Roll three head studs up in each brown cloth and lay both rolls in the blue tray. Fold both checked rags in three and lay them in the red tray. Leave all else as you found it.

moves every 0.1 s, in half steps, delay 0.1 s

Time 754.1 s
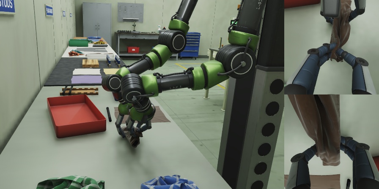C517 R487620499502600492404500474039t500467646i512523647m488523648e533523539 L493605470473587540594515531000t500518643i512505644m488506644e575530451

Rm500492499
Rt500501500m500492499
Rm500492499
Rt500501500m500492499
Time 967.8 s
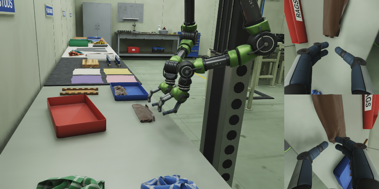C517 R516615596429570489430429501016t500483645i512516646m488516647e575524673 L527607538433575502574566512016t500517645i512484646m488484646e630520534

R506464487501492511500 L485488455497544497500
R503472484501494509500 L483488456497544497500
R499478479501494509500 L480490458497544497500
R496486475502496507500 L480492460497542497500
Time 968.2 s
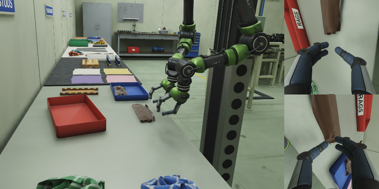C517 R517609594426566487433426499016t500483645i512516646m488516647e573524675 L525605531437576516576565494016t500517645i512484646m488484646e624522545

R491488470504496508500 L476492463497542497500
R487490464504496508500 L475494467495542496500
R483492461504496508500 L474494470495544496500
R482492460504494508500 L473496474495544496500
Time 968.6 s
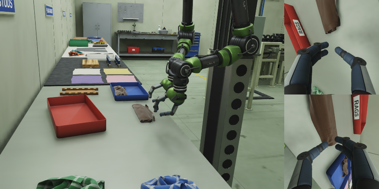C517 R516608590424564486436423496016t500483645i512516646m488516647e571525673 L522604527442577527574563478016t500517645i512484646m488484646e617525547

R480494460502494507500 L473496479497544497500
R478494459502496507500 L474498483497542497500
R478496459502496507500 L473498487496542499500
R477496461504496508500 L474502489494542498500
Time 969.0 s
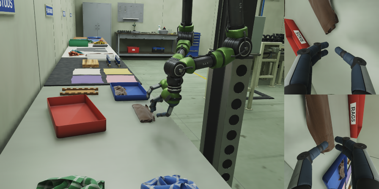C517 R513607584422561485439421493016t500483645i512516646m488516647e569527668 L518604523451579538568562459016t500517645i512484646m488484646e609528544

R476496463504496508500 L472502489494542500500
R477498469504496508500 L472504491494544500500
R476500471 L470504490494544500500
R477504475501496504500 L469508492494544500500
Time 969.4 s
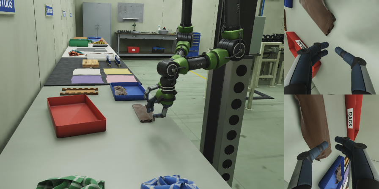C517 R508606578420558484443418490016t500483645i512516646m488516647e567529661 L513604521462580547555560442016t500517645i512484646m488484646e600530540

R475506475501498504500 L469508492494542500500
R474510477 L468510494494542500500
R472514476501498503500 L468510494494542500500
R471516478501498503500 L468512496494542500500
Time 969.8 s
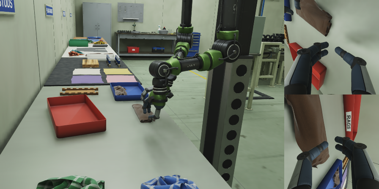C517 R504607574419556483445417489016t500483645i512516646m488516647e566530656 L508606520474582551540557429016t500517645i512484646m488484646e592531536

R471518480 L466514495494542500500
R474516483501498503500 L470512496494536500500
R478514489501498503500 L475510498496528501500
L487506500498518499500
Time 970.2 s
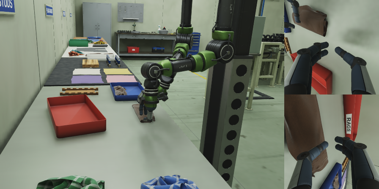C517 R500610571419556483446417488016t500483645i512516646m488516647e565531652 L504608520484583553525555421016t500517645i512484646m488484646e586531534

hold
R500500500
hold
hold
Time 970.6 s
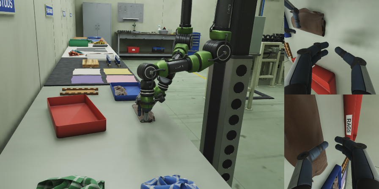C517 R498611570418555483446416487016t500483645i512516646m488516647e565531650 L502609519489584554519555418016t500517645i512484646m488484646e584531533

hold
hold
R500500500
hold
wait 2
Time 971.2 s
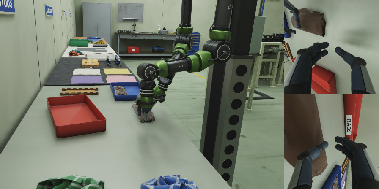C517 R498611570418555483446416487016t500483645i512516646m488516647e565531650 L502609519489584554519555418016t500517645i512484646m488484646e583531533

R501504503
R503510503497500501500
R505514504
R506516502
hold
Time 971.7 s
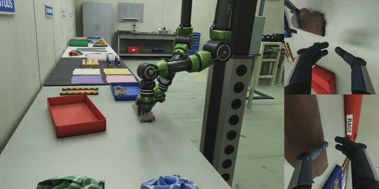C517 R498612570418555482447416488016t500483645i512516646m488516647e565531650 L502609519489584554519555418016t500517645i512484646m488484646e583531533

R504506501
hold
hold
hold
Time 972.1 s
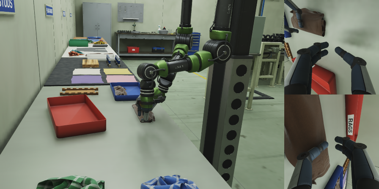C517 R499614570418554482447416488016t500483645i512516646m488516647e564531650 L502609519489584554519555418016t500517645i512484646m488484646e584531533

R502500501
R502502501
R502504501
R502506501
R502506501
R502506501
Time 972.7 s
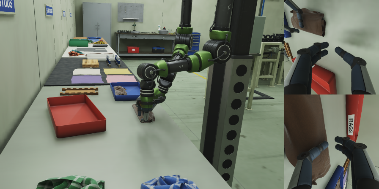C517 R499615570418554482447416488016t500484645i512516646m488516647e564531649 L502609519489584554519555418016t500517645i512484646m488484646e583531533

R501506503
R501506503t500498501
R497506501
R492504499t500496502
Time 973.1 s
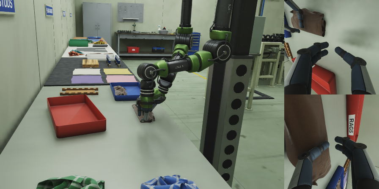C517 R499615570418555482447416488013t500486644i512516646m488516647e564531649 L502609519489584554519555418016t500517645i512484646m488484646e583531533

R485504499t500495502
R482504498
R479504499499500502500t500494502
R479504499t500493502
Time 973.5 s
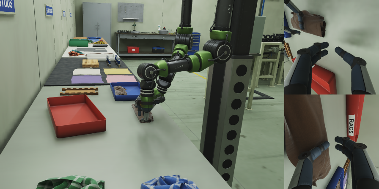C517 R497615569418555482446416488013t500486645i512516646m488516647e564531648 L502609519489584554519555418016t500517645i512484646m488484646e583531533

R479502499
R478504497t500492502
R478504497
R478504497t500492502
